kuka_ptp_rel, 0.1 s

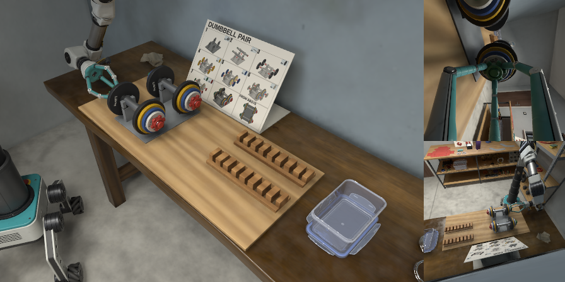R joints 57 68 -120 93 -101 113 51, 19 -528 93, -87 -47 -14, -41 53 74, 42, tips 0 -27 200, 24 13 200, -24 14 199. Torso joints 405. Base. Camera -1113 -592 797, 72 -20 -66, -27 -96 0

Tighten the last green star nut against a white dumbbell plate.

PTP_REL {A1 -0.59, A2 0.17, A3 0.83, A4 -0.04, A5 -0.26, A6 0.25, A7 12.45}
GRIP(40.7)
